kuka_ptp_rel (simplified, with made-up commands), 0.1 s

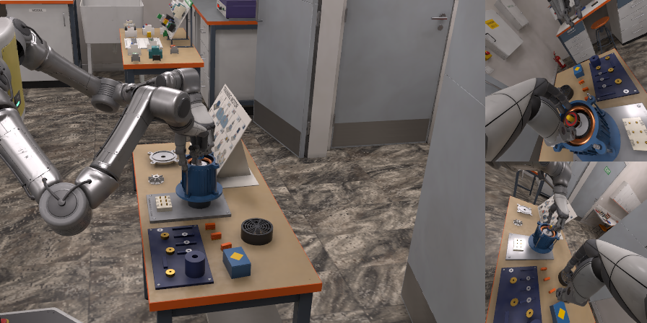R joints 30 45 -11 122 68 -90 -2, 588 -253 308, 0 0 -100, 63 78 0, 21, tips 14 25 134, 16 77 135, 7 47 80, -11 44 71. L joints 44 25 -35 99 57 -79 -11, 658 40 215, 0 0 -100, -41 91 0, 37, tips 14 -24 134, 26 -77 135, 7 -77 135, -11 -44 68. Torso joints 851. Base. Camera 413 -1610 963, 21 88 -43, 98 -22 4

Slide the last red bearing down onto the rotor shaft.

R: GRIP(21.4)
L: GRIP(26.6)
L: SET_thumb({thumb_x 1.0, thumb_y -3.2, thumb_z 1.0})
L: SET_index({index_x 0.0, index_y 3.5, index_z 1.0})
L: SET_middle({middle_x 0.0, middle_y 2.9, middle_z 0.0})
